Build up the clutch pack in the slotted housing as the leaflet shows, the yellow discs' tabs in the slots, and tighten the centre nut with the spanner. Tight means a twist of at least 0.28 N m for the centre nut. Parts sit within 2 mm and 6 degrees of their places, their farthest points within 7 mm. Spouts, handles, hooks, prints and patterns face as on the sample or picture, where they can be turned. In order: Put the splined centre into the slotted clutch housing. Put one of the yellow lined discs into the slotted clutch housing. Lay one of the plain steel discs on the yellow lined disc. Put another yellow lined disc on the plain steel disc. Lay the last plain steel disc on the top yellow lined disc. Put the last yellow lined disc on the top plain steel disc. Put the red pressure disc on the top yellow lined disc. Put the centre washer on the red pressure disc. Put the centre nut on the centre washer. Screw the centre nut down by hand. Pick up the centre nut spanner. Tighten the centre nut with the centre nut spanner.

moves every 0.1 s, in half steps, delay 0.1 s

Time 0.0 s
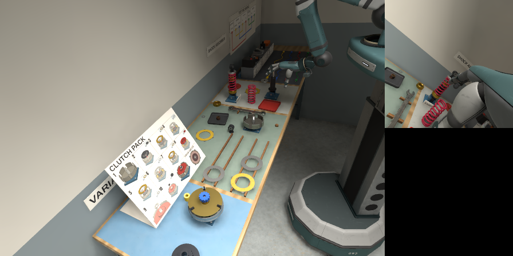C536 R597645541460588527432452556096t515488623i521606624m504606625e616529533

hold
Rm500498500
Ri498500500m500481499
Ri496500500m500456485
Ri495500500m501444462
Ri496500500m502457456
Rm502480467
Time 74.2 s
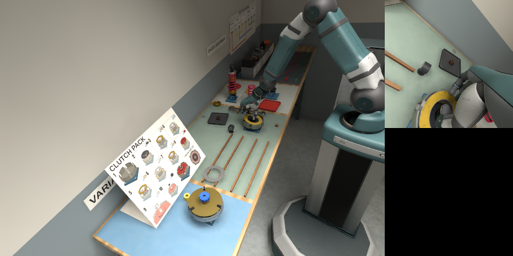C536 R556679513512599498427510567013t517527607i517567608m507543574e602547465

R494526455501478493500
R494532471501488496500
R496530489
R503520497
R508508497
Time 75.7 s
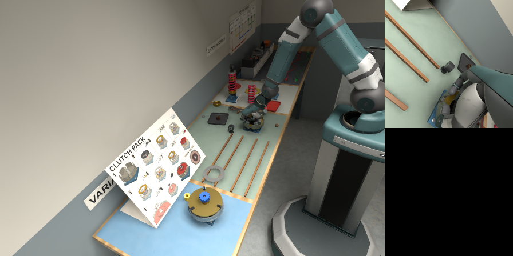C536 R557684501519598502416514553013t517527607i517567608m507543574e600548462

R499478501
hold
hold
hold
R492502488500496500500t500498500i500502500
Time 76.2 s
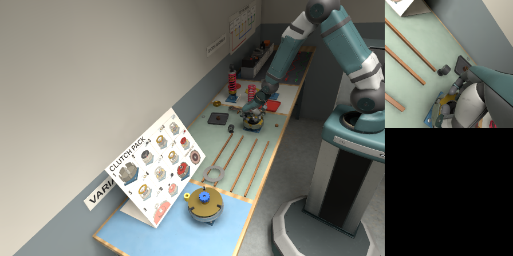C536 R557680501519598502416515553013t517527607i517567608m507543574e602545460

R483502474500492500500
R472502459500488500500i500502500
R463504446500486503500
R452506431500484506500
R446506420499482507500
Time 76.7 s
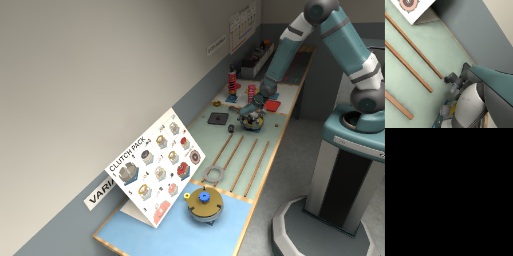C536 R553680495518598504413514547016t517525607i517569608m507543574e599545457

R442506411499482507500
R441506410499484510500
R441506410498484511500
R441508410498486511500
R438508410495486512500
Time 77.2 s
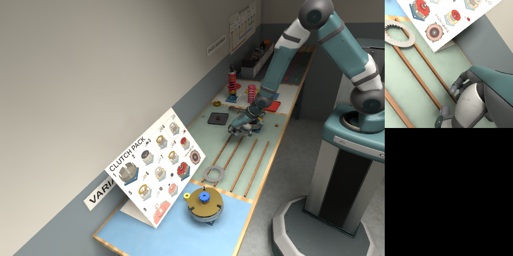C536 R537682472510599506406507532016t517525607i517569608m507543574e592546448

R438506410495486512500
R441506410496486510500
R441506410496486510500
R442506411495486509500
R444506413496486507500
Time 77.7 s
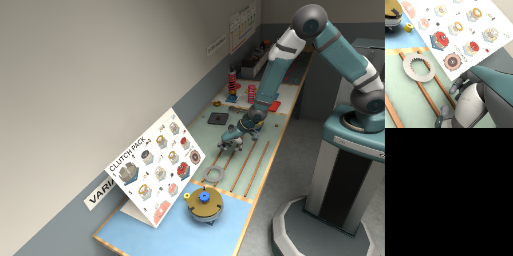C536 R521684450500600503402499519016t517525607i517569608m507543574e583550438

R451508422498486506500
R458510436497488503500
R472518459499492501500
R487524478
R497518492
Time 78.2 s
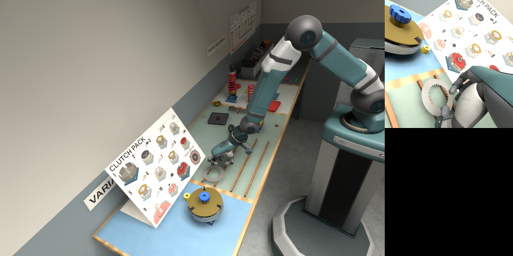C536 R509686433496600501400496508016t517525607i517569608m507543574e577555430

R500506497
R501500499
hold
R500502500
R503510500
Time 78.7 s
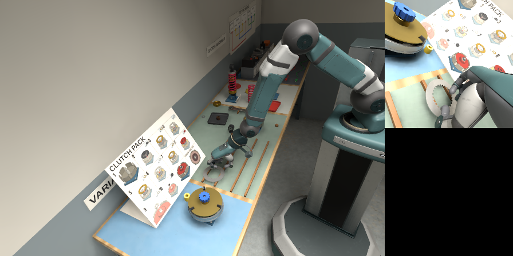C536 R509689432496600500400496508016t517525607i517569608m507543574e575557430

R504522501
R504532501
R503538500500500503500
R503534500
R500524500
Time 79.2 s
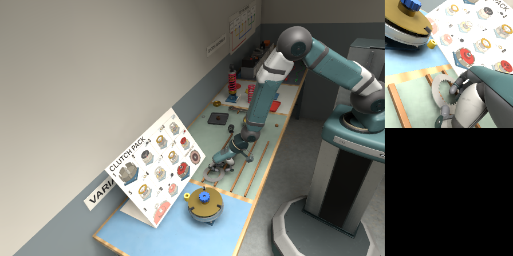C536 R510696432495600501400495508016t517525607i517569608m507543574e572561430

R500516500
R500514500
hold
R500502500
Rt500505500i500495500
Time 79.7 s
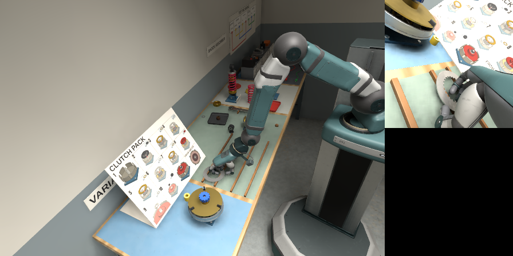C536 R510700432495600501400495508016t517525607i517569608m507543574e569565431

hold
Ri501495500
Rt501502500i501495500
Ri501495500
Rt501502500i500500499
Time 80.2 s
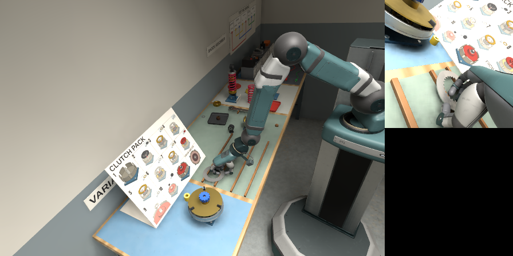C536 R510699432495600501400494508009t517530607i518564608m507543574e569565431

Rt500503499i500501499
Rt500504499
hold
Rt500503500
Rt500501499i500496499
Rm500500498
hold
Rt500501499i501496498m500500497
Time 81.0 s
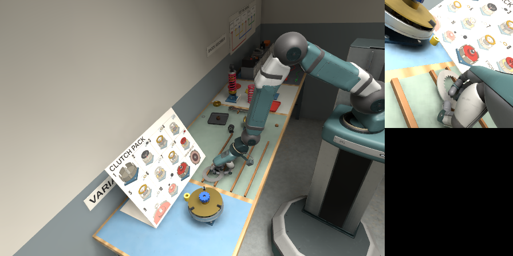C536 R510699432495600501400495508005t518533606i518564608m507544573e569565431

Rt500502499m500500497
Rt500503499i501495498m500500497
Rm500500497
R503498500t501504499
R503492500
R501484499
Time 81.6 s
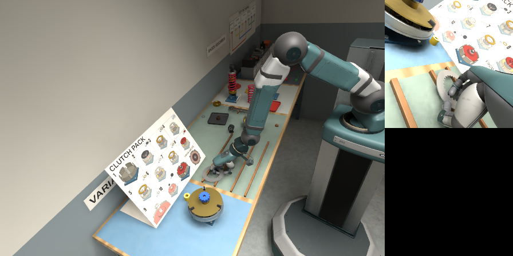C536 R510699432495600501400495508005t518534606i518564608m507544568e569565431

R501472499t500503498i501495498
R500462500t500504498i501494497
R497448500
R490434499t500504499i501495498
R479422497500498500500t500503499i500497499
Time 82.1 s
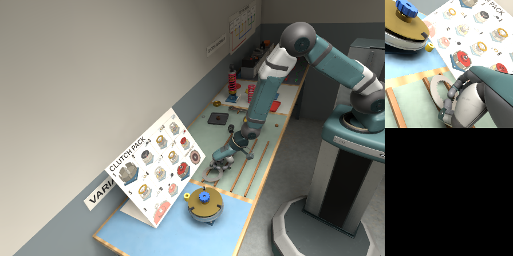C536 R509689432494600501400494508000t518537604i519558605m507544568e574558430

R468416493t499500502i500498503m499500506
R476444494t499500502i500498503
Rt499501502i500498502
Rt500503501i501495500
R500500500t500498501i499500500
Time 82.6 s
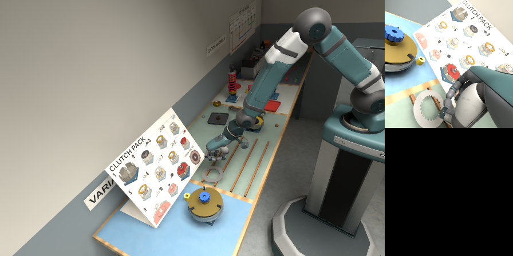C536 R504676431495600500400495507000t517539606i519555608m506543574e582550429

R492504501t500486501i498515500
R480512501503498500500t499488499i498515499
R463522502506492500500t500489500i499512499
R449528503508488499500t500495500
R442532502510486501500
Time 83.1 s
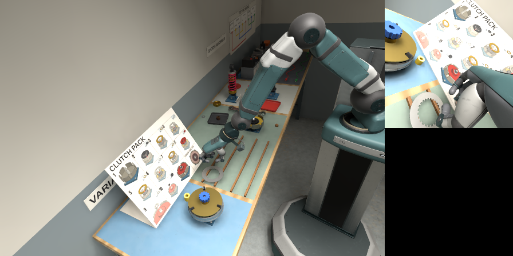C536 R500679431495600502400495505012t517528606i517567607m506543574e579553429

R442534502510488501500
R459534501506492500500
R480532501503496500500
R494524500
hold
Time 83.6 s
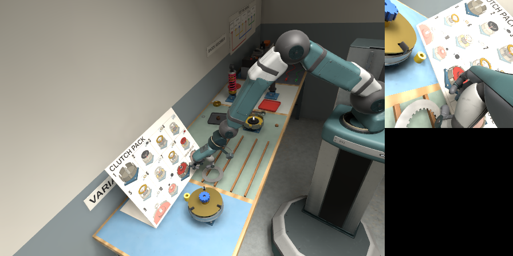C536 R489687432495600508400496496016t517525607i517569607m506543574e570563429

hold
hold
R501510501
R501522501
R500534500
R501540499
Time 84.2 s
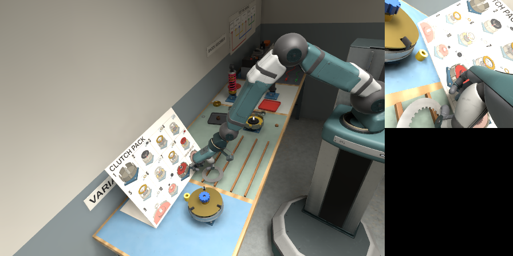C536 R489690432495599509400495496016t517525607i517569607m506543574e568566429

R501536499
R500526500
R500516500
R500510500
R500506500
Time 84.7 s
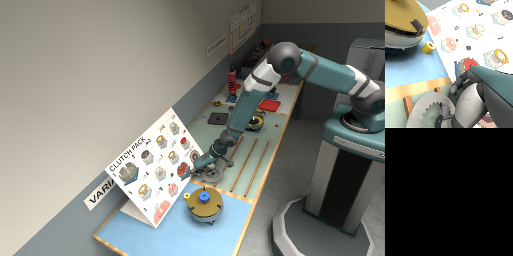C536 R489698432495600508400495496016t517525607i517569607m506543574e565571430

hold
hold
Rt500505500i500496501
hold
Ri500495500
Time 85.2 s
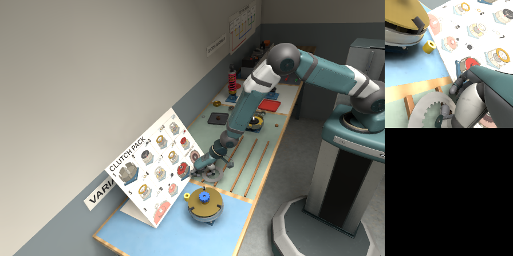C536 R489699432495600508400495496014t517527607i517567608m506543574e564572430

Rt500499499i501495500
Ri501495500
Ri501495500
Ri500495500
Ri500495500
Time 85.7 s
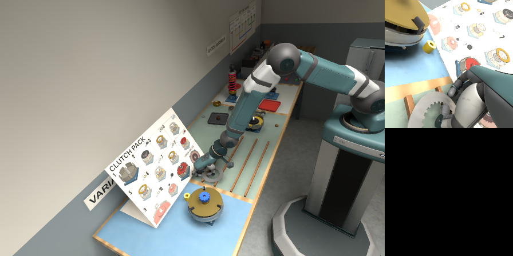C536 R489699432495599509400495496011t518526606i519560608m506543574e564572430

Ri500495500
Ri501494499
Rt500504499i501497498
Rm500500499
Rt500505499i500497498m500500498
Ri501495497m500500497
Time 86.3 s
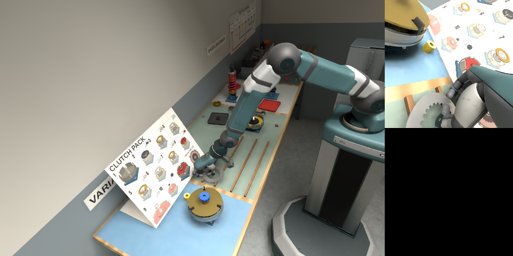C536 R489699432495600508400495496008t518528606i519557609m506543574e564572430

hold
hold
R497494500
R497484500
R499468501
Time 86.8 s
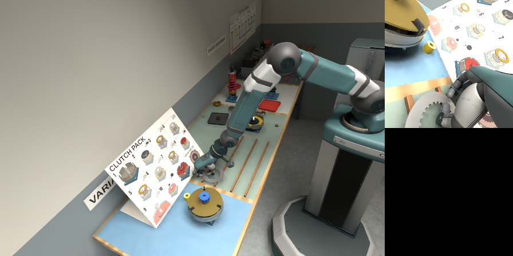C536 R489699432495600508400495496007t518529607i519558609m506543571e565572430

R504456504m500500499
R524452518500504500500
R546456535500508500500
R568464553499514501500t500503497
R582474562497516500500
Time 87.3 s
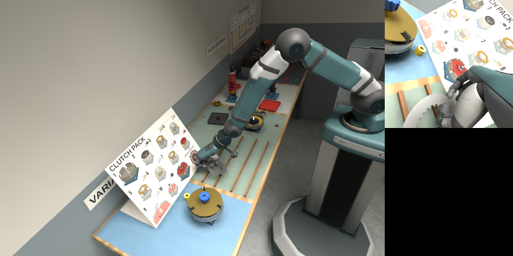C536 R493689435495599509400495498006t518529608i519556607m506543570e571562431

R588480567499520499500t500505497i500495499m500500499
R588480570499520499500t500503498i500496500
R587480571497524500500
R587480574496526499500
R584480577496528499500t499503497
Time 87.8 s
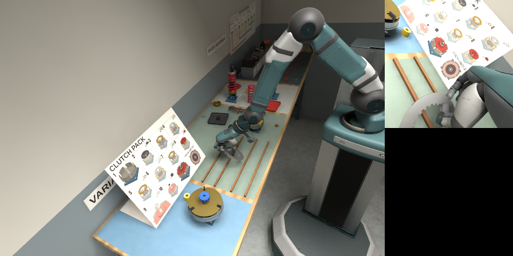C536 R518682454495600507402494519005t518529608i519555608m506543569e582551439

R581480580494530500500
R576478586494534500500
R569478591493536502500
R564478597493536502500
R556476603496536502500
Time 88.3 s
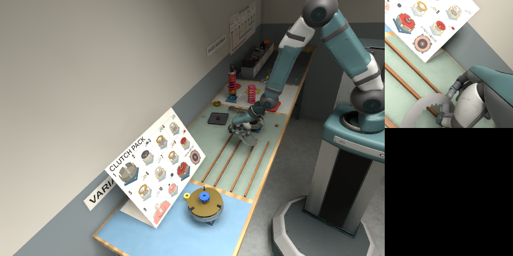C536 R536677472495600503410494544005t518530608i519555608m506543569e594544447

R546476608496536502500
R541480611496534502500
R535484614496532502500
R531488616497530503500
R528498616499528501500
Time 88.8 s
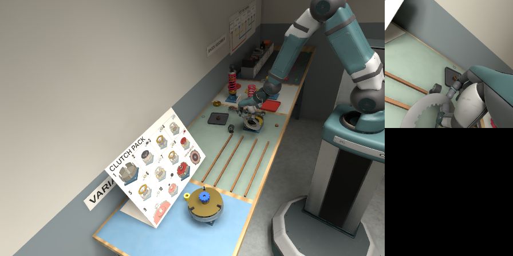C536 R547672498493600500428495569005t518530608i519555608m506543569e603542455

R525510613499524501500
R520524598500520500500
R517534577500514500500
R513536552500508500500
R509534529501504501500
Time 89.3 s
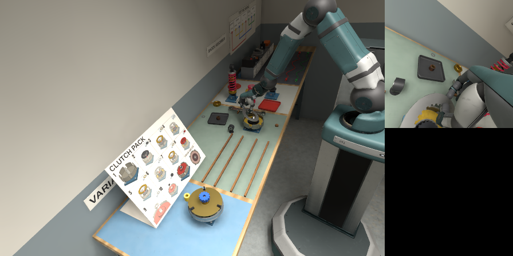C536 R552676523492600499443496582005t518530608i519555608m506543569e604548468

R505520512501502501500
hold
R501500501
Rm500501499
Rm500501498
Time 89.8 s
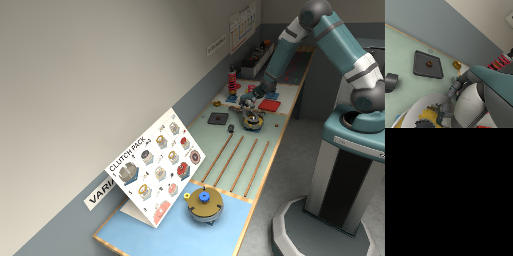C536 R553680527492600500445495584004t518530608i519555608m506543569e602552472

Rt500504498i500496498
Rt500504499i500496499m500500498
Rt500504501i500500501m500499507
R499502499500502503500t500504502
R496506496501508511500t500504501
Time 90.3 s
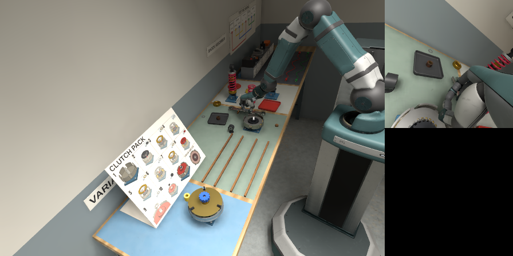C536 R553680527492600500445495584000t518535605i520550607m506544568e602552472

R496506496501510511500t500504500
Rt500505500
Rt500505500i500499500
R501500499t500501499i500498499
R508496491500498497500t500495501i499504500
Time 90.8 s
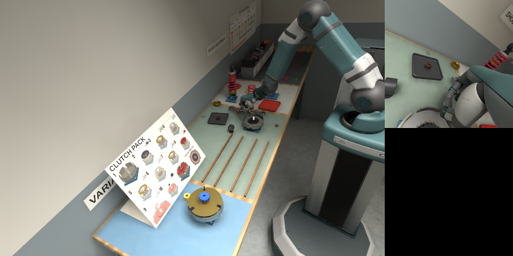C536 R552681526486599501450492586000t517541607i519552608m506543574e602553472

R515492484501496496500t499486500i498514500
R517490478501494493500t499483499i498519500
R517492478499492492500t499484500i498515499
R517494478499490489500i499511499
R517496478499488489500t500494500
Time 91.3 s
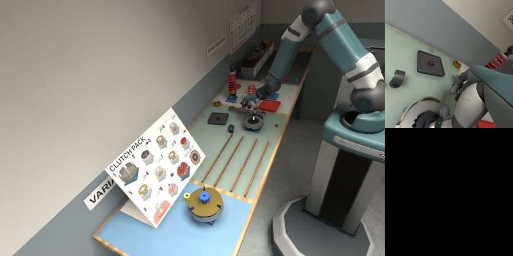C536 R556680522491600501445495583019t516523607i517570608m506543574e604550470

R518500476499488489500
R517504478499490492500
R516512479500494494500
R513516485498496496500
R508512491500498497500
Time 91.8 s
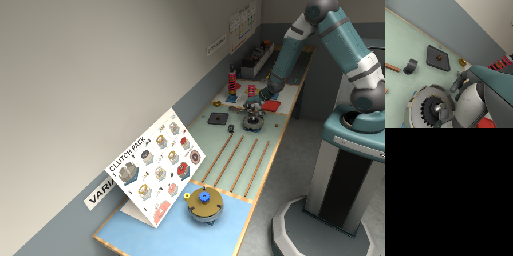C536 R561681516499600500438499579025t517519606i517574607m506543574e605548468

R503506497
R501512499
R500522500
R499530501
R500530500
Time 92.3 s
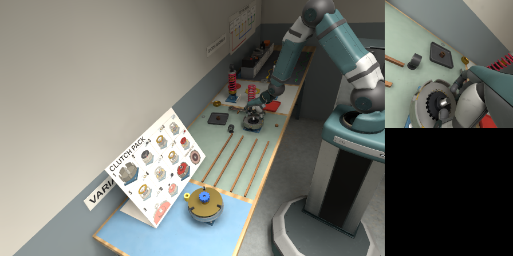C536 R562685515500600500438500578025t517519606i517575607m506543574e603550470

R501526499
R500518500
hold
hold
hold
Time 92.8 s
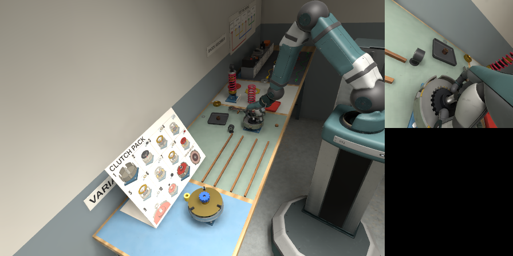C536 R562690516500600500438500578025t516519606i517575607m506543574e601554473

Rt500504500i500495500
hold
R501502499
Rt500502500i500495500
Ri500495500
Rt501503500i501495500
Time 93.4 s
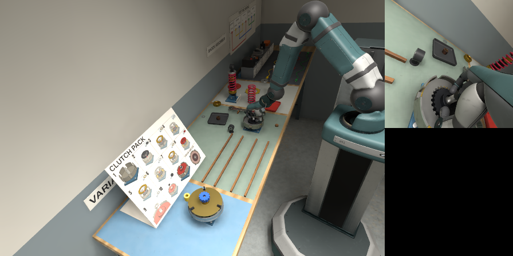C536 R562690515500600500438500578018t516523606i517568607m506544574e601554473

Rt501503500i501495500
Rt500499500i500499500
Rt500503498i500496498m500500499
Rt500507497i501493496m500500497
Rt501510497i502491496
Rm501500497
hold
